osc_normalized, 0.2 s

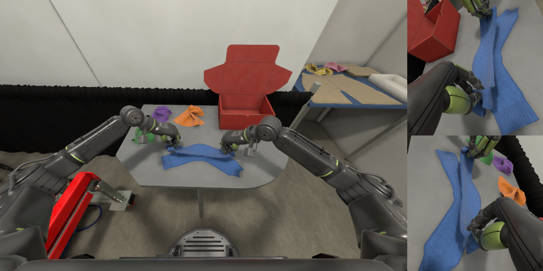R 452 -110 859, 0 0 -100, 55 84 0, 0, tips 11 51 119, 21 53 125, 5 58 126, -12 51 122, -28 52 109. L 494 147 859, 0 0 -100, -37 93 0, 0, tips 16 -50 120, 27 -59 125, 4 -57 124, -13 -53 122, -28 -54 109. Base. Head 0 48. Camera 102 0 1361, 67 0 -74, 0 -100 0

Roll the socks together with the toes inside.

[-0.052, 0.000, -0.011, 0.000, 0.000, 0.000, 1.00, 0.000, 0.000, 0.000, 0.000, 0.000, 0.000, 0.000, 0.000, 0.000, 0.000, 0.000, 0.000, 0.000, 0.000, 0.000, -0.049, 0.001, -0.010, 0.000, 0.000, 0.000, 1.00, 0.000, 0.000, 0.000, 0.000, 0.000, 0.000, 0.000, 0.000, 0.000, 0.000, 0.000, 0.000, 0.000, 0.000, 0.000, 0.000, 0.000, 0.000, 0.000, 0.000]
